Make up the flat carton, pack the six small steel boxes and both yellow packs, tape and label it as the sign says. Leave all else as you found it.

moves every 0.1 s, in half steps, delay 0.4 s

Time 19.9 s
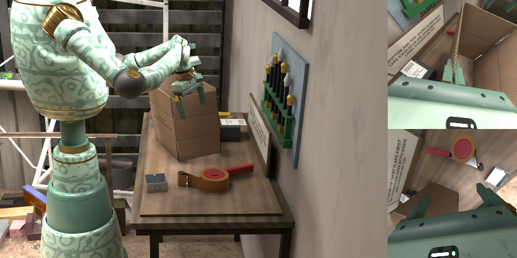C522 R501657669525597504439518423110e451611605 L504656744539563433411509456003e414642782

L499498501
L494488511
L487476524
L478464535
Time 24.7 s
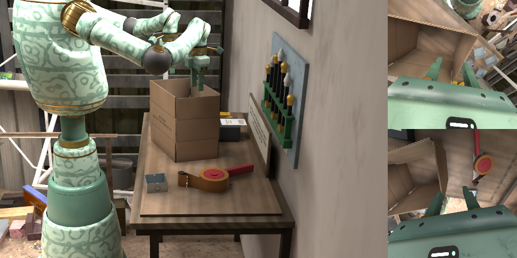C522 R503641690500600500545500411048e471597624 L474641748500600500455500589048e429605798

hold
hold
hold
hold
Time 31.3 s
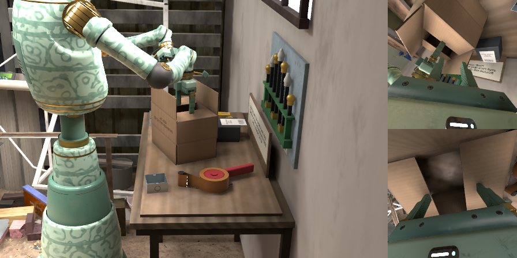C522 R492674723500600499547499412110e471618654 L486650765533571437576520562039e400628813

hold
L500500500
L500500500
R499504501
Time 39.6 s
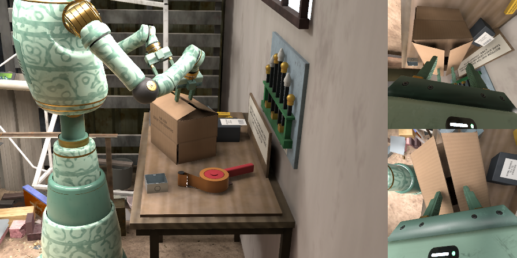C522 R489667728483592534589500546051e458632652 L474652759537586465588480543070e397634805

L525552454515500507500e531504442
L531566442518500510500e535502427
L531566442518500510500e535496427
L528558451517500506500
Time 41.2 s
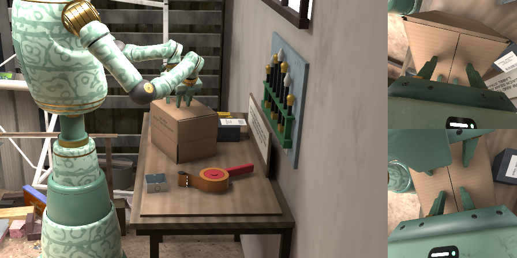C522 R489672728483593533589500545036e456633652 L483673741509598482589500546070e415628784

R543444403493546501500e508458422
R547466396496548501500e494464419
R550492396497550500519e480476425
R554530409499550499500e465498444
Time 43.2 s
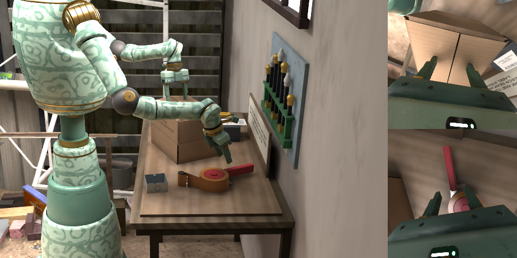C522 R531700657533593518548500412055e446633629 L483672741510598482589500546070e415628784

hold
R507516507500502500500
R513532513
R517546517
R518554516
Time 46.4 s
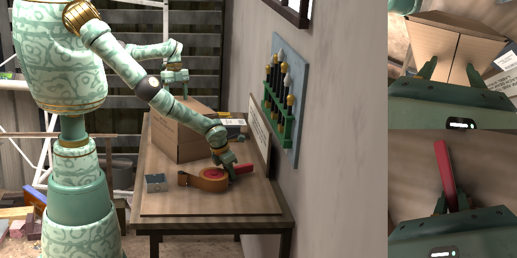C522 R539720662534592518546500411022e462627646 L483672741510598482589500546070e415628784

R503498500
Re511488500
R500498500
hold
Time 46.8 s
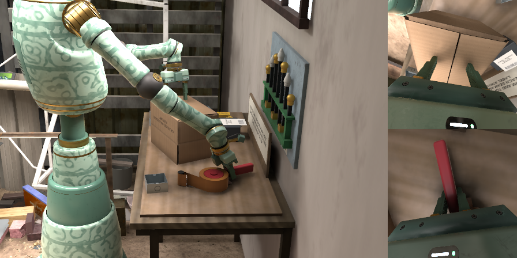C522 R538720662534592518546500411022e463625645 L483672741510598482589500546070e415628784

hold
R501472499500498497500
R504444499502498493500
R503412500506498489500
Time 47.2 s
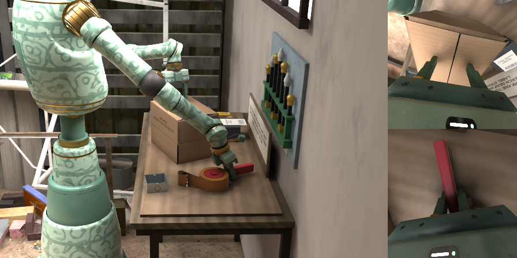C522 R539720662534592518546500411022e465622644 L483672741510598482589500546070e415628784

R499388501510498485500
R494376500512496480500
R490374501512496478500
R489374503513496476500
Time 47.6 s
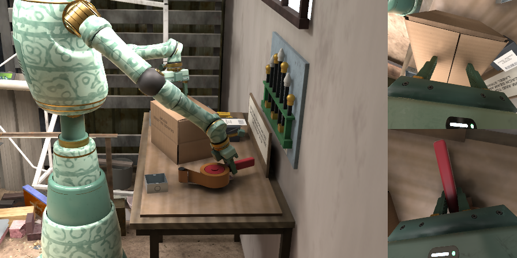C522 R539710662539590520547499412022e465615630 L483672741510598482589500546070e415628784

R487372501515498475500
R487372501516498473500
R486374503515496472500
R486374503513496473500
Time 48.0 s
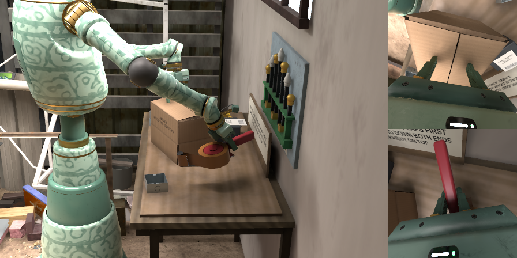C522 R537683662552580528548500412022e459601611 L483672741510598482589500546070e415628784

R484372501515498475500
R486372500515498475500
R484374501513496473500
R484374501513496473500
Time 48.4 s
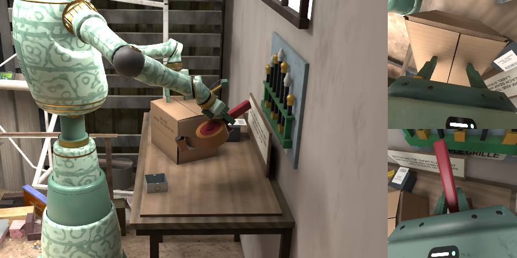C522 R534657663566565537550499413022e450589599 L483672741510598482589500546070e415628784

R483374500513498473500
R483376500513498473500
R483376503515498472500
R481378515515498472500
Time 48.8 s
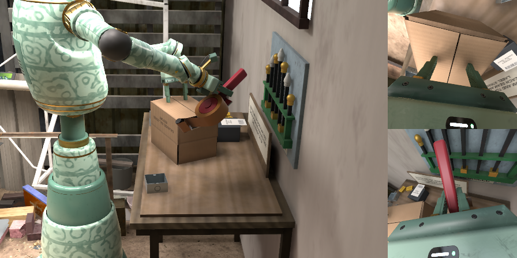C522 R531630663577546545551499414022e442574592 L483672741510598482589500546070e415628784

R480384534516498471500
R478406563516498471500
R479432590515498472500
R480468597515498469500
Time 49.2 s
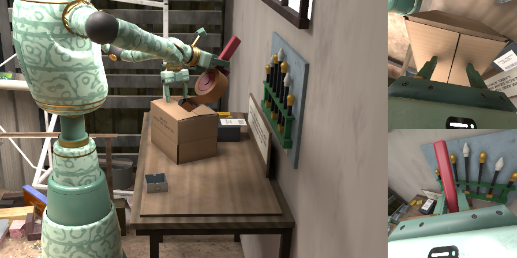C522 R527603664584525549551498414022e434564589 L483672741510598482589500546070e415628784

R480504589516500468500
R485552556516500473500
R491592522512500478500
R491612506509500480500e525566529
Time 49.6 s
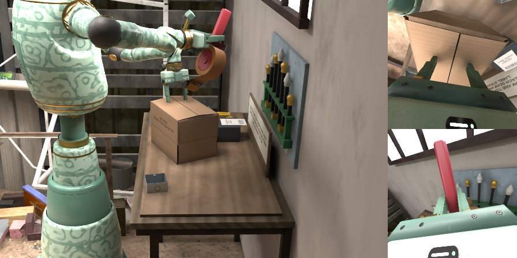C522 R523589681586500552552496415022e441573592 L483672741510598482589500546070e415628784

R490614501509500480500
R491608503507500482500
R491604503507500485500
R491576503507500487500
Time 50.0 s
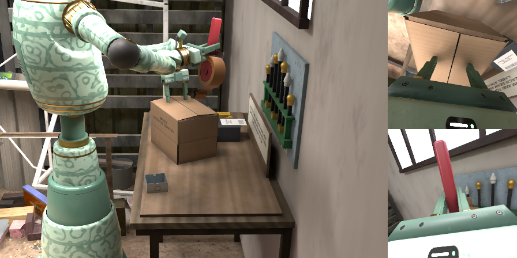C522 R521602689584480551551495414022e449586597 L483672741510598482589500546070e415628784

R493550501503500492500
R497524500
R500506500
R501498501500500500500
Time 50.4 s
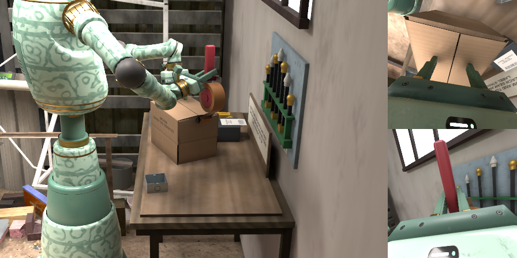C522 R518627690579464549551494414022e452606607 L483672741510598482589500546070e415628784

hold
hold
Le507488518
Le518472538
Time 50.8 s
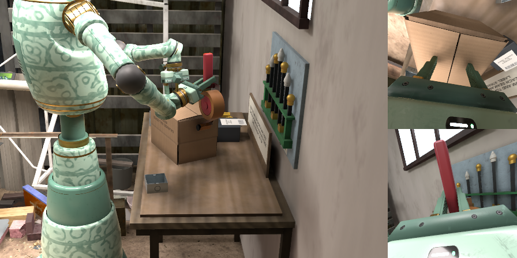C522 R518630690579463549551494414022e452608609 L483672741510598482589500546070e415628784

Le521464544
Le522460540
Le523456536
Le524452533
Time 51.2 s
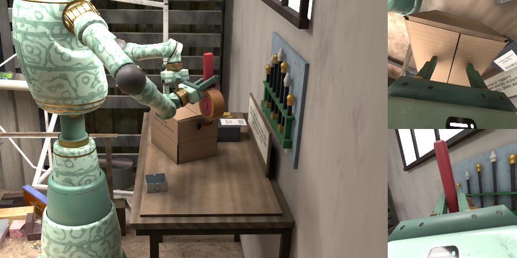C522 R518630690579463549551494414022e452608609 L483672741510598482589500546070e415627786

Le518462521
hold
R500498500
hold
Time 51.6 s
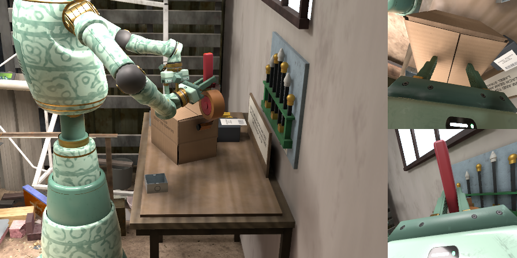C522 R518630690579463549551494414022e452608609 L483672741510598481589500546070e422615796

hold
R500508500500502500500
R500520503500504500500
R500522503500504500500
R500518503
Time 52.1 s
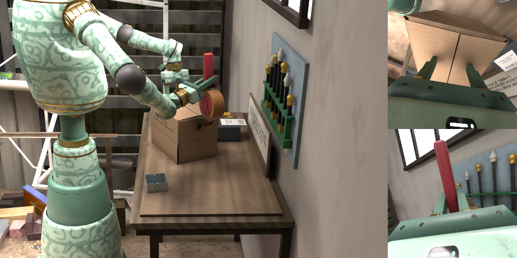C522 R518630690579463549551494414022e452608609 L483672741510598481589500546070e423613797

R500510503500502500500
hold
hold
hold
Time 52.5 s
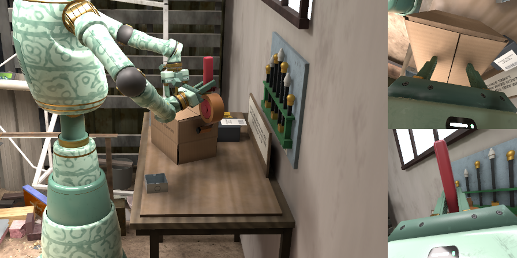C522 R518634690580463547549494413022e452611610 L483672741510598481589500546070e423613797

hold
R499504501499500499500 L497512500
R497510503 L497520500
R497512506 L497522500
R497510506 L497520500
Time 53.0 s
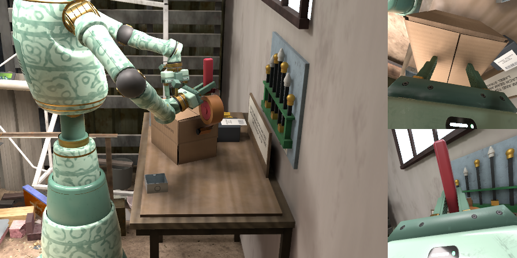C522 R518635690580463546548495413022e452612611 L483672741510598481589500546070e423613797

R494506514 L497522500
R490502521e507506510
R488500522
R493496518499498499500
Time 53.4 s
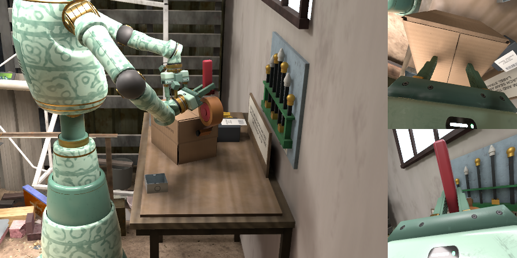C522 R517637691580463547548494413022e452614612 L483673741510598481589500546069e422613797

R496488515
R496482513500500500500
R497486508
hold
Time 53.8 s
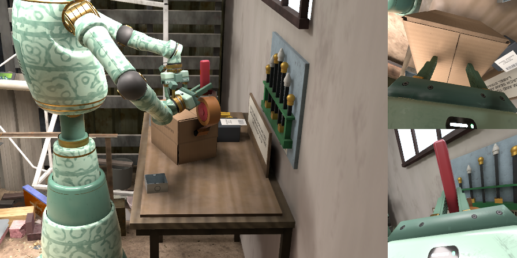C522 R515638695580463547548492413022e452615614 L483673741510598481589500546069e423614797

hold
R500484506504498501500
R498470507
R498462507501500501500
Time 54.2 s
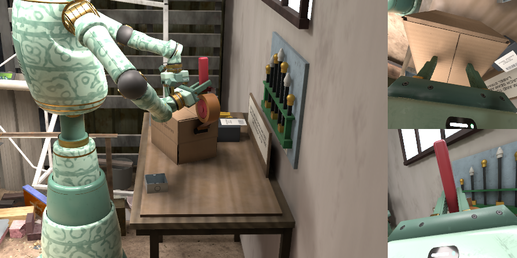C522 R514636696579463548548489413022e453614614 L483673741510598481589500546069e423614797

R498462510500500500500
R497464511
R497466508500500500500
R498462507499500499500
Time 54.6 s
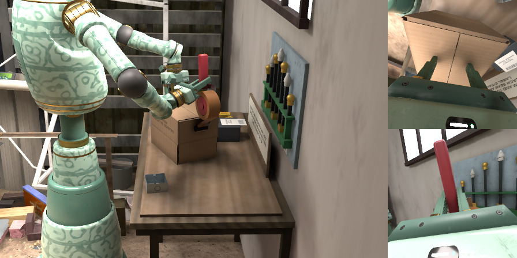C522 R514632697579463549548488413022e453613613 L483673741510598481589500546069e423614797

R500460506497500497500
R496464515492500494500
R487470527486500491500
R478482541485500490500e513502513
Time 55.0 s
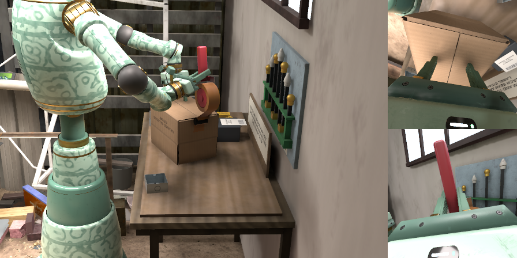C522 R513624699578464550548484414022e454609610 L483673741510598481589500546069e423614797

R472496552485500490500e517512523
R472512555483498491500
R475522552483498491500 L499518501
R480520542486500491500 L503498506501496501500
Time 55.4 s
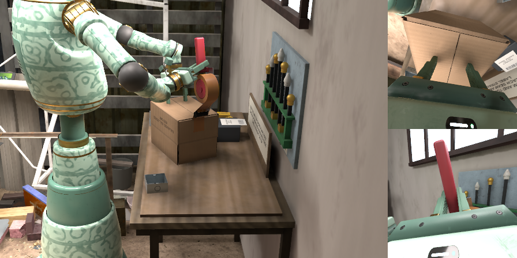C522 R511618703577464553547476415022e454607610 L483673741510598481589500546069e423614797

R484512532489500494500 L511478514501494501500
R484508527492500497500 L538472544
R484508524496500499500 L561480577500498500500
R486508522496500499500 L572490592
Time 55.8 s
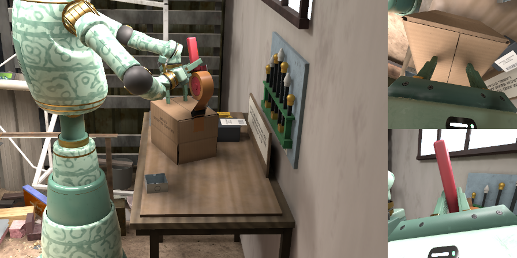C522 R504621715574465557545462419022e457613617 L483673741509598482588500547070e423613797

R490508521496498499500 L574498590
R488508520497498500500 L558510572
R488508520499500499500 L537522547
R486508520499500499500 L517532523
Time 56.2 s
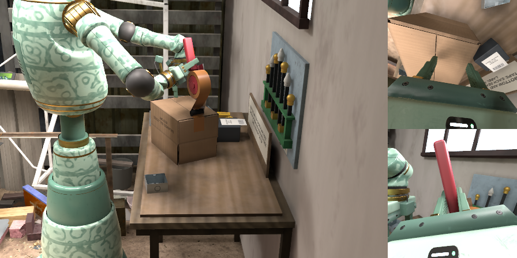C522 R501622720573466559543456421022e458614619 L493669753509598482587501548070e425610798

R487508521497500500500e505510517 L506534506
R487508521497500500500e505508517 L501524499
R490508521497500500500e503510517 L500524500
R493508521497498500500e503510517
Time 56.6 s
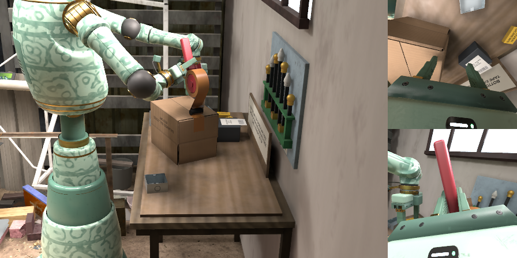C522 R499623725572467561542451424022e459617623 L504673766509598482587501548070e429605790

R491508522496498499500
R491508522497500500500
R491508522497500500500
R488514528493500498500
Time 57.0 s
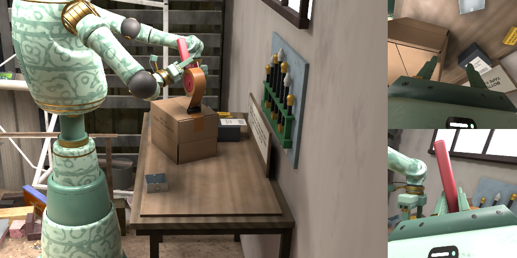C522 R496624729571468562541447426022e460618627 L504673766508598481588502548070e430604788

R482520537489500494500 L503522500503498494500
R478526544486500494500
R475530546486500494500e502520540
R477532548487500496500e502520542
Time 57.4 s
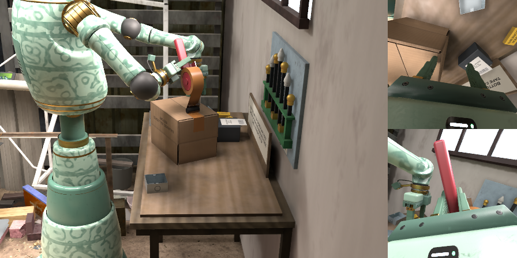C522 R493625734570469564539441429022e461621631 L504674766507598481588503548070e430604788

R477532548487498496500e498520544
R477530548489498497500e495522544
R475530546489500497500e494522545
R475532546489500497500e494522545
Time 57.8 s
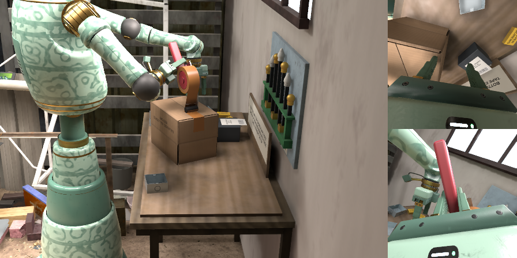C522 R488630744568473568533428439022e462624638 L504673766508598481587502549070e430604788

R475530546490500496500e491520545
R477530548489500497500e489518547
R477530548489500497500e489518547
R477528548489500497500e489518547
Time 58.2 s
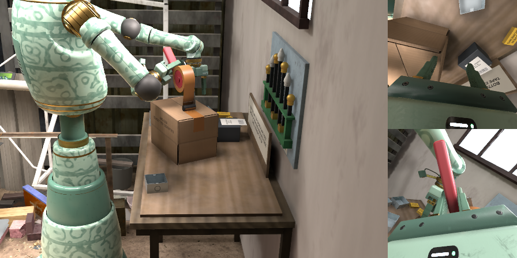C522 R482636754566478572527417450022e462627647 L504673766508598481587502549070e430604788

R475524549490498496500e487516546
R474522551492498497500e484516549
R472518552493500498500e481514552
R471514553496500499500e478514555
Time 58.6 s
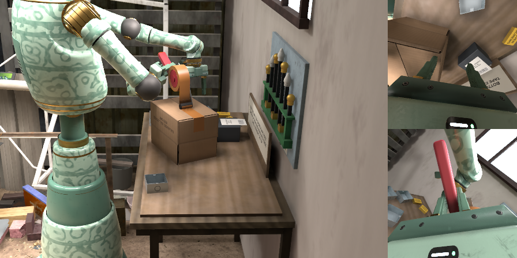C522 R476642764565483574521410462022e461630657 L504673766508598481587502549070e430604788

R471512556499500499500e477514556
R471510556497500500500e475514558
R471508556499500501500e471510556
R471506556e469508558
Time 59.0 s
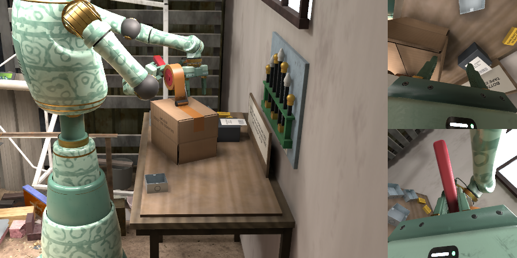C522 R471645774564486576518407468022e459632665 L504673766508598481587502549070e430604788

R469506555500500500500e468506556
R474508548e471504548
R480504539501500501500e475500541
R484498532
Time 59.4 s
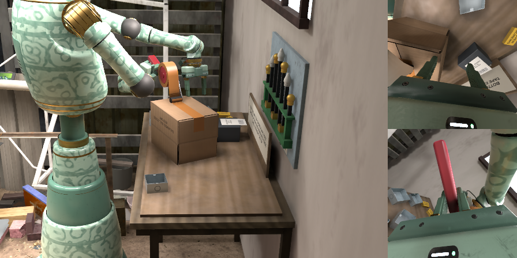C522 R463647788564488576515405472022e452635681 L504673766508598481587502549070e430604788

R487490527
R490492524
R490498524
R493510518
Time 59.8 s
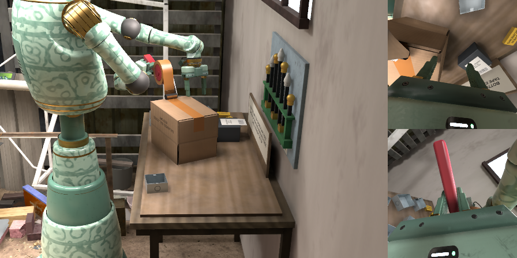C522 R458648797564488576514405473022e447635690 L504673766508598481587502549070e430604788

R496520510
R500522503
R506518497
R509512492
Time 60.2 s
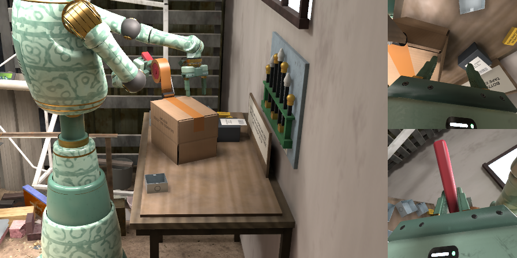C522 R456647802564488576516405471022e444635694 L504673766508598481587502549070e430604788

R510508487
R509506489497500500500
R507508493
hold
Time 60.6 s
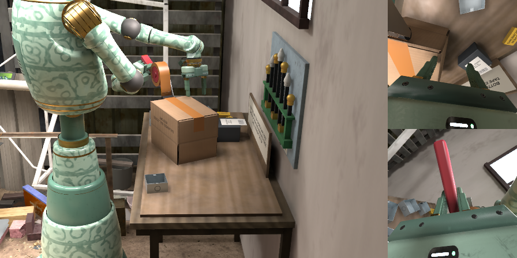C522 R456652802564488576515405471022e442635695 L504673766508598481587502549070e430604788

hold
hold
R507516496
R507530496
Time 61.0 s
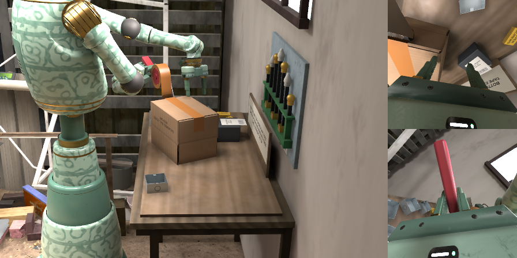C522 R456653801563488576517406471022e442636694 L504673766508598481587502549070e430604788

R506538494
R506540494
R507538496
R506534497
R500522506
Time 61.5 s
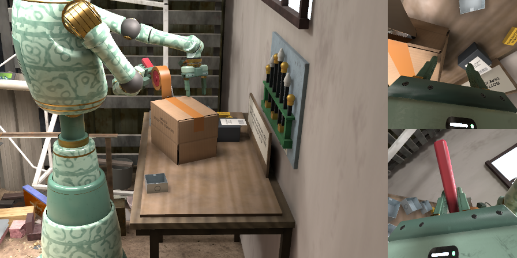C522 R456657801563487576517406470022e440637695 L504673766508598481587502549070e430604788

R496508513 L501518501
R496494513500500500500 L504490510
R500486506504500501500 L502454523500500494500
R501480501506500503500e508494503 L491410548496500493500
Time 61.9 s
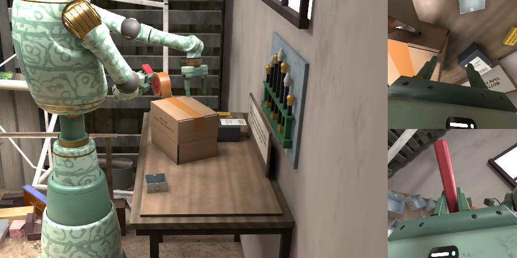C522 R456664801563487576517406470022e436637697 L504673766508598481587502549070e430604788

R497480500506500503500e508494500 L472388569492500491500
R497478500506500503500e507498499 L458388583487502493500e449474619
R500480497507500504500e506502497 L452394588485502493500e443470611
R501478496508500503500e506500497 L452394588485500493500
